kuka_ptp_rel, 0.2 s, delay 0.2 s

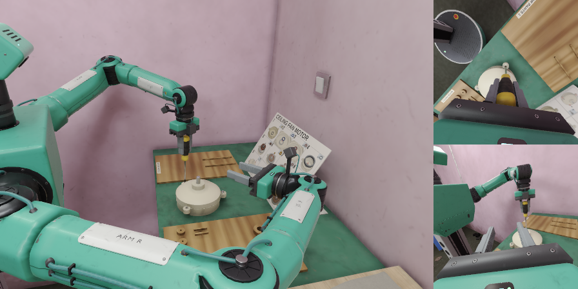R joints 89 48 -97 80 0 82 -97, 590 -162 263, -42 91 -3, 91 42 1, 50. L joints 114 38 -110 104 -72 82 -7, 562 169 191, -1 1 -100, 93 36 -1, 29. Torso joints 624. Base. Camera 207 -744 651, 43 80 -41, 88 -47 2

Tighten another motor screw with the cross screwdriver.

L: PTP_REL {A1 -1.95, A2 0.44, A3 2.52, A4 -0.07, A5 -0.93, A6 1.30, A7 -23.16}
L: GRIP(18.9)
